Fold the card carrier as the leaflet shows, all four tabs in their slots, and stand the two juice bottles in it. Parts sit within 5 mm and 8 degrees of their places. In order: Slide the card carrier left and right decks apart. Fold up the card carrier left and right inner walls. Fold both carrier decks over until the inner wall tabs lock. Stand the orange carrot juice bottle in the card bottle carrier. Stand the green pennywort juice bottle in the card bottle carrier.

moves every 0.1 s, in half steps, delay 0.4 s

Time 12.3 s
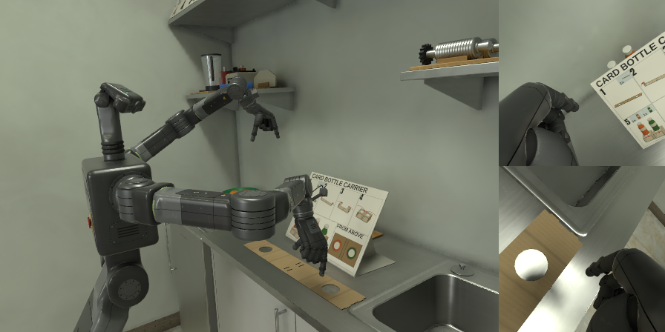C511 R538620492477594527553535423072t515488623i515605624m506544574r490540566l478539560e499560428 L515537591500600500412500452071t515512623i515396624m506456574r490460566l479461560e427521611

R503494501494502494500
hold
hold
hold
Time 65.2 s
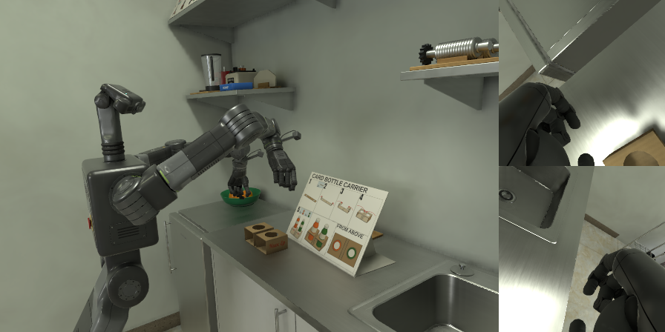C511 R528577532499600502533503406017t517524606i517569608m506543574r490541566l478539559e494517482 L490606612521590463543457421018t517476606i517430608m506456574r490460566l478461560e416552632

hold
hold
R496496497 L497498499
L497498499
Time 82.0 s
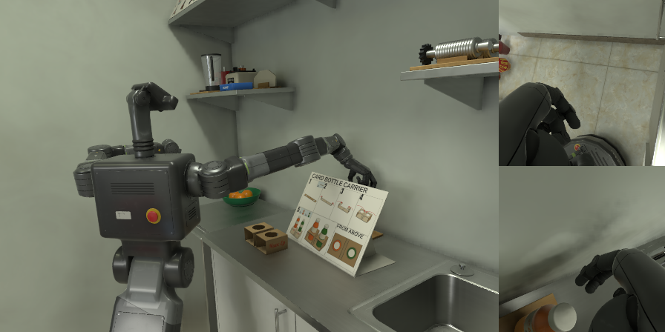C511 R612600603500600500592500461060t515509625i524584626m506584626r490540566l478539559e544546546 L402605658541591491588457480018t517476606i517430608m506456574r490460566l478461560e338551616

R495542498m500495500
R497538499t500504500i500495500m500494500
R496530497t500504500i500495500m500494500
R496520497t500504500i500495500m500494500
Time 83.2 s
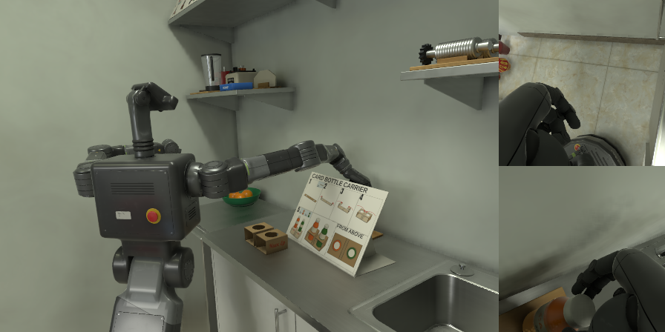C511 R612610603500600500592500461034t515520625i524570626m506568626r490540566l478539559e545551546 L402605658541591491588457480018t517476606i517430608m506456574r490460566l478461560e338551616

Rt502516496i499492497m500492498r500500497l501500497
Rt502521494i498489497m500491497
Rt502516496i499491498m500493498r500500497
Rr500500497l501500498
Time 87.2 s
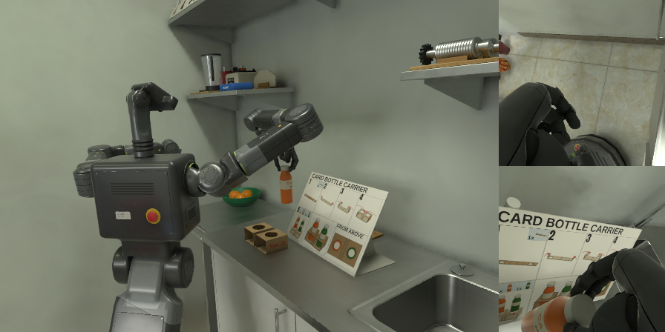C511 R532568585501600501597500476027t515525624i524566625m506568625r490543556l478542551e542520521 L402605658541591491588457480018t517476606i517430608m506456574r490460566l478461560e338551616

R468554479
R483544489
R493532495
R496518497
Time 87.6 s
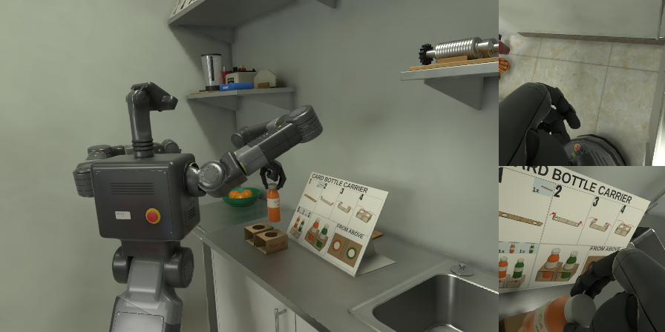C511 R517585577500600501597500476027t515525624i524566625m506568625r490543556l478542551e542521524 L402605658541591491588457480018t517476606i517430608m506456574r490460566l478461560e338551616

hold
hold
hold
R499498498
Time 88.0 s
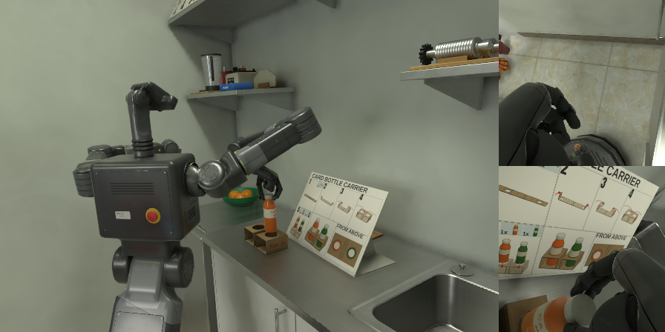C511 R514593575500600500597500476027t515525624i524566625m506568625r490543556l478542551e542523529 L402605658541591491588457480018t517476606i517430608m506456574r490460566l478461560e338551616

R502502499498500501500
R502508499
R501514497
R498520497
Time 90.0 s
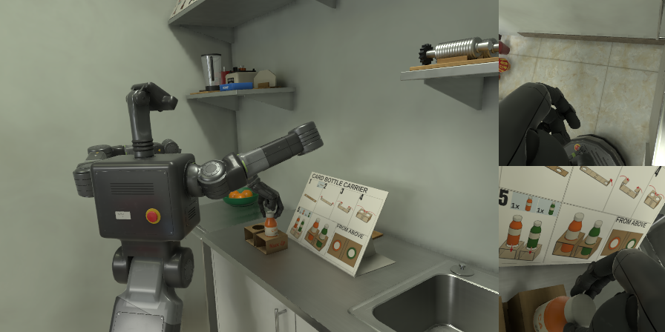C511 R515612575499600499597501476027t515525624i524566625m506568625r490543556l478542551e545534536 L402605658542590491588457480018t517476606i517430608m506456574r490460566l478461560e338551616

R499500498499498498500t500499500i500501500m500501500
R498496497t500499500i500502500m500502500
R498488497t500498500i500502500m500502500
R497476499t500498500i500503500m500503500
R497458499t500492500i500510500m500508500r500498503l500499503
R500442500t500488500i500514500m500513500r500497504
R514416504500502500500t500489500i500513500r500498507l501498506
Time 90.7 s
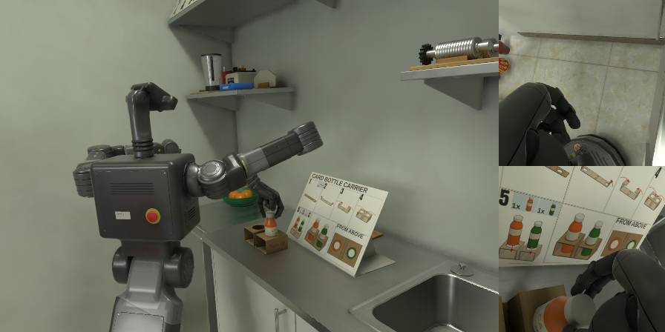C511 R515612575500600499597500477031t515523624i524568626m506569625r490543556l478542551e545534536 L402605658542590491588457480018t517476606i517430608m506456574r490460566l478461560e338551616

R531396510m500507500
R547392519500504500500r500500504l500500503e504482450
R563398527500506500500r500500502l500500502e501484461
R576410538500506500500r500500502l500500502e496482472
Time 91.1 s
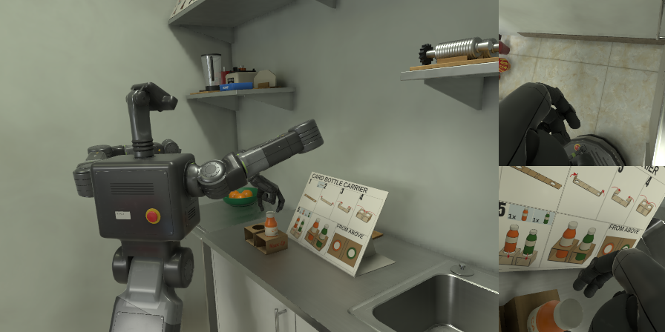C511 R515604576500600499597500477051t515514625i524580626m506580625r490541559l478541554e545532534 L402605658542590491588457480018t517476606i517430608m506456574r490460566l478461560e338551616

R584420545500508500500r500500502e496484484
R590430546501508497500e493482495
R593436549501508497500e492484507
R598442549501506497500e492484514
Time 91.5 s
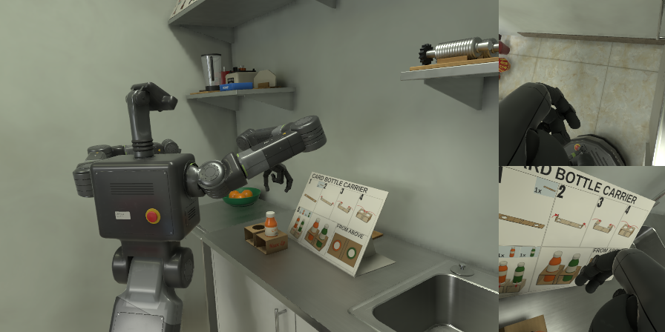C511 R525585580499600499597501474060t515509624i524584626m506584625r490540564l478540558e546529525 L402605658542590491588457480018t517476606i517430608m506456574r490460566l478461560e338551616

R601450549501508497500e489484522
R605458549501508497500e487484530
R606468551501508497500
R609480552503506496500
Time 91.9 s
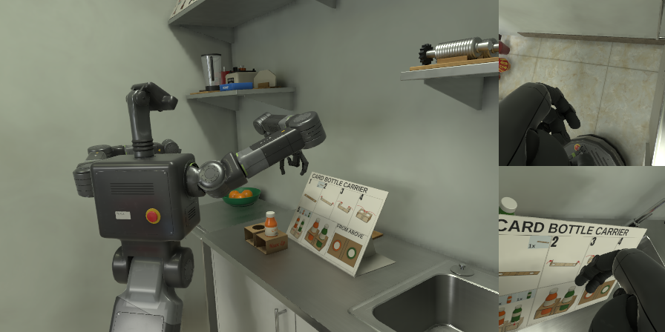C511 R540573588499600499595501470060t515509624i524585626m506584625r490540566l478539559e545526523 L402605658541590491588457480018t517476606i517430608m506456574r490460566l478461560e338551616

R610494554503506496500
R610512554503506496500
R607528553501506497500e487530580
R598548549e493550577
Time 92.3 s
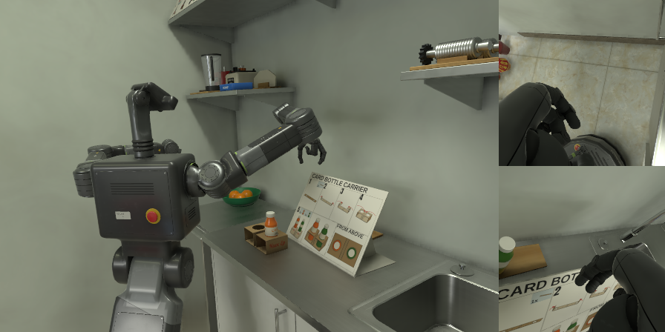C511 R560565597498600499594501465060t515509624i524585626m506584625r490540566l478539559e542523528 L402605658541591491588457480018t517476606i517430608m506456574r490460566l478461560e338551616

R587568546
R572588540
R560600533502502495500
R539604522
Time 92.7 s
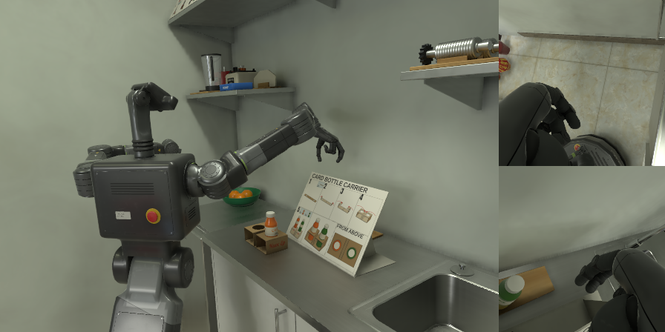C511 R583567609498600499592501461060t515509624i524585626m506584625r490540566l478539559e540525540 L402605658541591491588458480018t517476606i517430608m506456574r490460566l478461560e338551616

R524598514
R511584508
R504564503
R498536501
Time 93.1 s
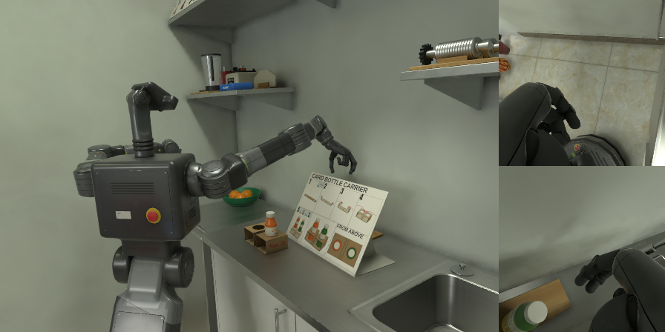C511 R596581615498600499592501461060t515509624i524585626m506584625r490540566l478539559e538536554 L402605658541591491588458480018t517476606i517430608m506456574r490460566l478461560e338551616

R497514499
hold
hold
R495514498t500503500i500498500m500497500
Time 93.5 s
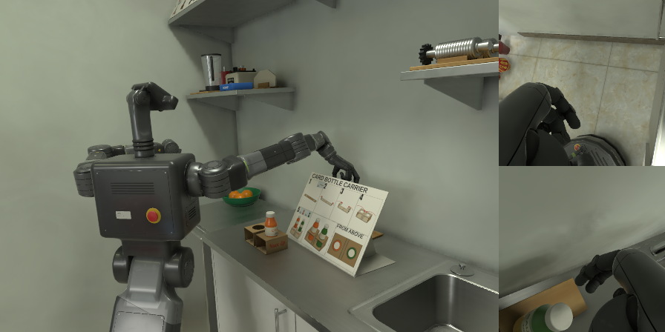C511 R599598618500600499592500460060t515509624i524585626m506584625r490540566l478539559e538545557 L402605658541591491588457480018t517476606i517430608m506456574r490460566l478461560e338551616

R495530498t500505500i500496500m500495500
R496542497
R496538497t500504500i500495500m500495500
R496528497t500504500i500495500m500495500
R495520498t500504500i500494500m500495500
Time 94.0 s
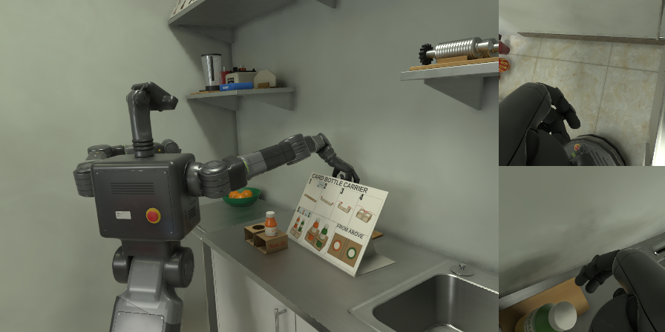C511 R599601618500600500592500460060t515509624i524584626m506584625r490540566l478539559e538546558 L402605658542590491588457480018t517476606i517430608m506456574r490460566l478461560e338551616

R497510499t500504500i500494500m500495500
R496506497t500504500i500494500m500495500
Rt500504500i500494500m500495500
R496498497t500504500i500494500m500495500
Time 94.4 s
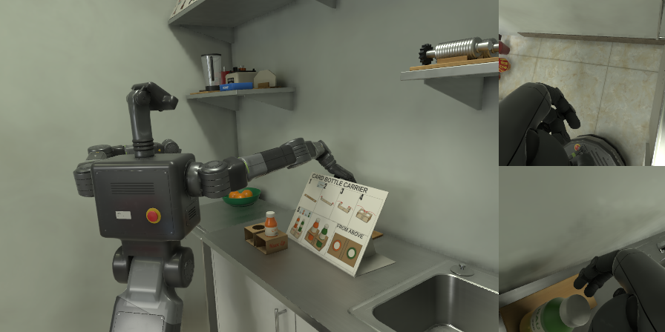C511 R599608618500600500592500460048t515515625i524579626m506577625r490540566l478539559e539550558 L402605658541591491588458480018t517476606i517430608m506456574r490460566l478461560e338551616

Rt500504500i500494500m500495500
Rt500505500i500493500m500495500
Rt500502500i500496500m500499500
Rt500509498i499495498m500497498r500500499
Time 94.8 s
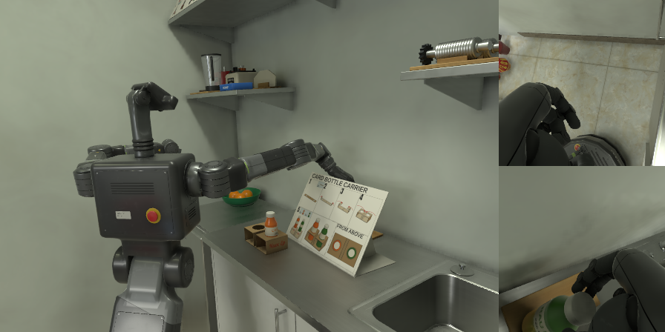C511 R599610618500600500592500460038t515519625i524572626m506572625r490540566l478539559e539551558 L402605658541591491588457480018t517476606i517430608m506456574r490460566l478461560e338551616

Rt501518495i498492497m500493497r500500497l501500498
Rt502524493i498489496m499490496
Rr500500497l501500497
Ri498487496m500489496r500500497
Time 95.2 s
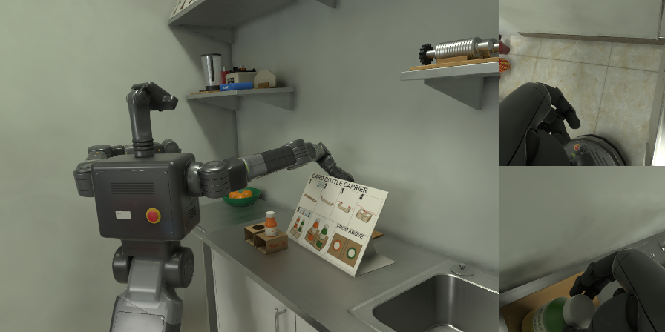C511 R599610618500600500592500460030t515522625i525566626m506567626r490540566l478539559e539551558 L402605658541591491588457480018t517476606i517430608m506456574r490460566l478461560e338551616

Rl500500498
Rr500500497l500500498
hold
R496494497r500500497l500501498
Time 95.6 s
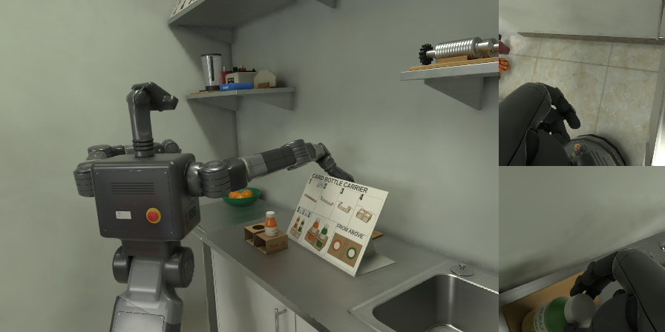C511 R599611618500600500592500460027t515524624i524566625m506567625r490540563l479540557e539551558 L402605658541591491588457480018t517476606i517430608m506456574r490460566l478461560e338551616

hold
Rr500501498l500501498
hold
hold
R498476497500498500500t503523493r499501499l500501499
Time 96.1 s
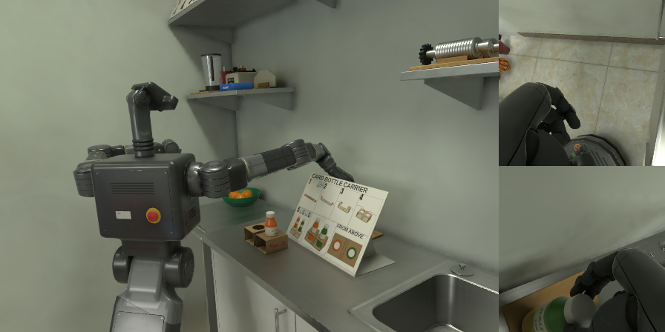C511 R599611618500600500592500460027t515524624i524565625m507567625r490540559l479540554e539551558 L402605658541591491588457480018t517476606i517430608m506456574r490460566l478461560e338551616

R498456497
R496430497
R494412497r500501499l500500499
R488392495
R483380494
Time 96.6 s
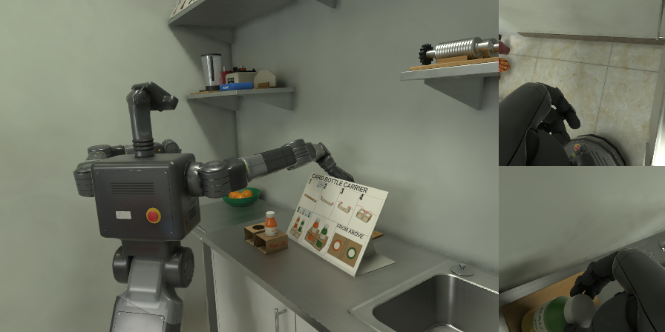C511 R599610618500600500592500460027t515524624i524565625m507567625r490541557l478541552e539551557 L402605658541591491588457480018t517476606i517430608m506456574r490460566l478461560e338551616

R477374492
R476374490e481444503
R476374490e474444507
R476376490500498500500e472448511
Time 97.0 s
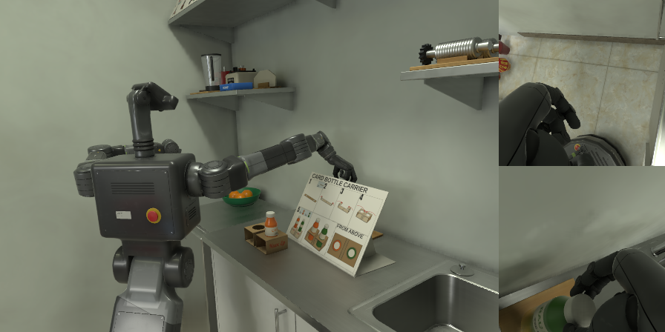C511 R599595618500600500592500461027t515524624i524565625m507567625r490542556l478542551e539545556 L402605658541591491588457480018t517476606i517430608m506456574r490460566l478461560e337551616

R474374489e469450515
R469376490500498500500e463452516
R455382488500496500500e469450506
R438394487e476452490
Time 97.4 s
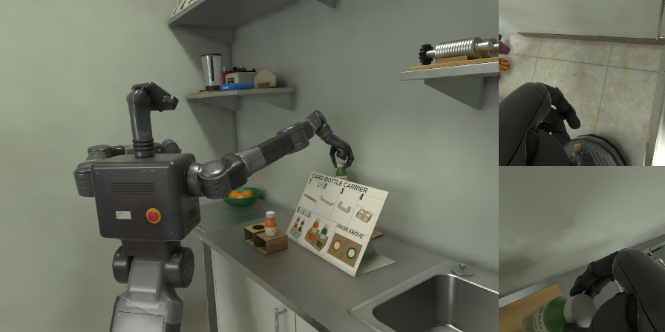C511 R595573616500600500592500461027t515524624i524565625m507567625r490542556l478542551e536534555 L402605658541591491588457480018t517476606i517430608m506456574r490460566l478461560e338551616

R415414483500494500500e494452464
R398434481500492500500e505460451
R385462482500492500500e513470445
R377484484500492500500e508472452
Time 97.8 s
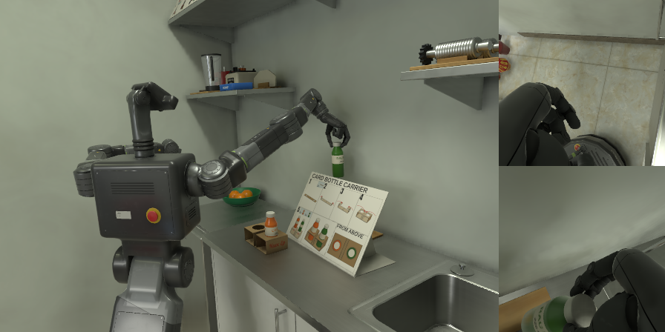C511 R591552615500600500593500462027t515524624i524565625m507567625r490542556l478542551e530525557 L402605658541591491588457480018t517476606i517430608m506456574r490460566l478461560e338551616

R377512488498492501500e502474458
R381532491499492503500e497476465
R386548492499492503500e500486475
R390560492499494503500e504496486
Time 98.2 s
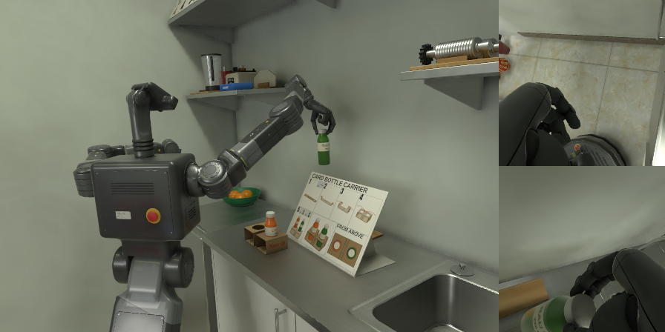C511 R573537612500600500594500467027t515524624i524565625m507567625r490542556l478542551e531517548 L402605658541590491588457480018t517476606i517430608m506456574r490460566l478461560e338551616

R398570490499496503500e507506496
R402578488499496503500e507512505
R405584486e506516510
R409584484501496502500e503514514
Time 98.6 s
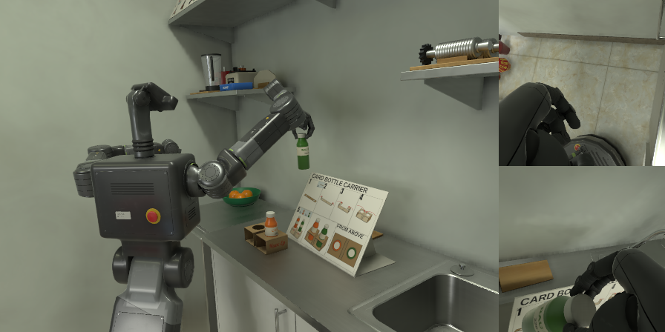C511 R551542610501600500596499472027t515524624i524565625m507567625r490542556l478542551e532512541 L402605658541590490588457480018t517476606i517430608m506456574r490460566l478461560e338551616

R410586479
R413584475499496503500
R415582470
R416582464498498501500
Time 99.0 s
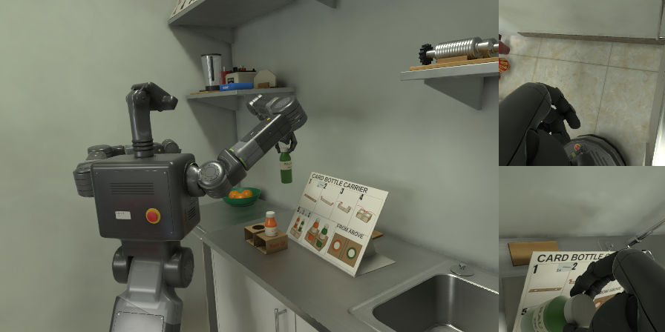C511 R535554609500600500597500475027t515524624i524565625m507567625r490542556l478542551e533514541 L402605658541590491588457480018t517476606i517430608m506456574r490460566l478461560e338551616

R426578461e489508529
R436570462e489508529
R454562471e491508525
R470554480
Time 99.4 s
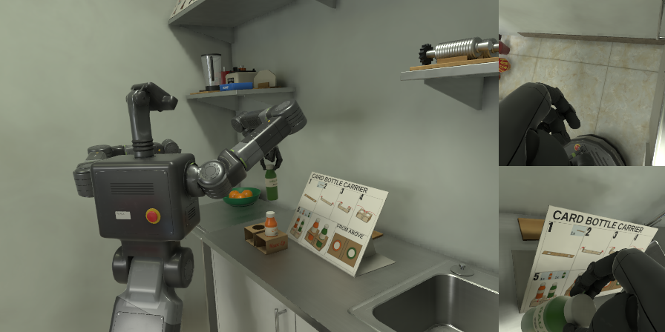C511 R516573604500600500597500477027t515524624i524565625m507567625r490542556l478542551e533517544 L402605658541590491588457480018t517476606i517430608m506456574r490460566l478461560e338551616

R484544488
R492532493
R496516497
hold
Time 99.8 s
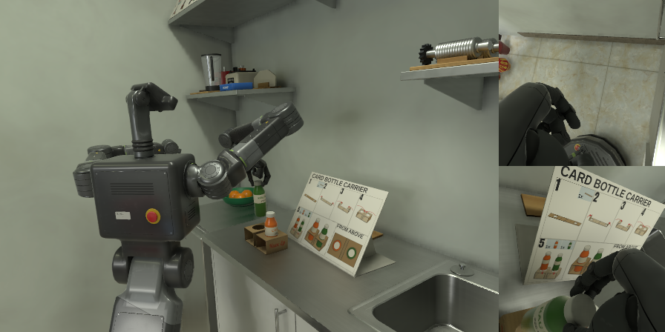C511 R504587598500600500597500477027t515524624i524565625m507567625r490542556l478542551e531518550 L402605658542590491588457480018t517476606i517430608m506456574r490460566l478461560e338551616

hold
hold
hold
R501498497
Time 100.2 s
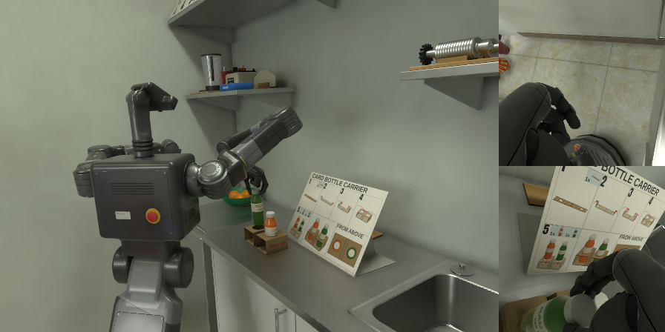C511 R502594597500600500597500477027t515524624i524565625m507567625r490542556l478542551e531521553 L402605658542590491588457480018t517476606i517430608m506456574r490460566l478461560e338551616

R502498499
hold
hold
hold
R502500495499500503500
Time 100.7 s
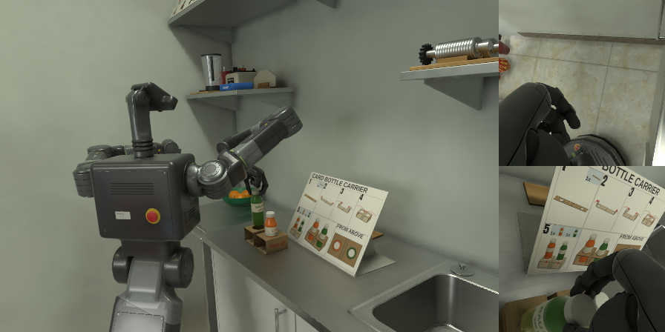C511 R502594597500600500597500477027t515524624i524565625m507567625r490542556l478542551e531521553 L402605658542590491588457480018t517476606i517430608m506456574r490460566l478461560e338551616

R503504494497500506500
R503510494
R500514496
R499522498
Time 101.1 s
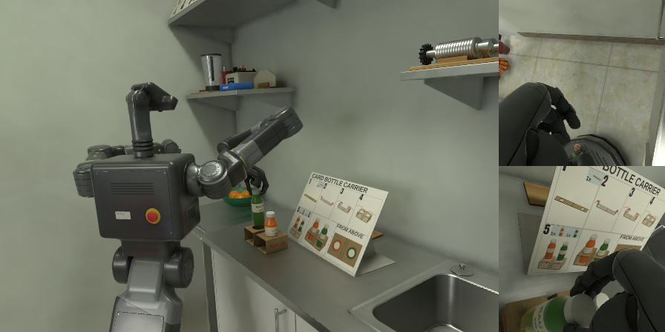C511 R503595597500600500597500477027t515524624i524565625m507567625r490542556l478542551e531521553 L402605658542590491588457480018t517476606i517430608m506456574r490460566l478461560e338551616

R497526499
R498534497
R498538497
R500542496
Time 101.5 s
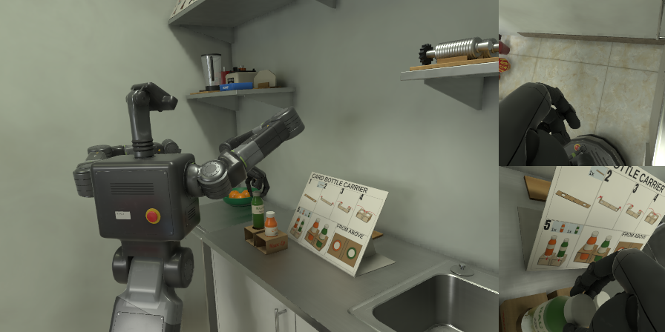C511 R503597596497600498597502477027t515524624i524565625m507567625r490542556l478542551e532522552 L402605658542590491588457480018t517476606i517430608m506456574r490460566l478461560e338551616

R500538496
R500532496
R500524496
R498516497
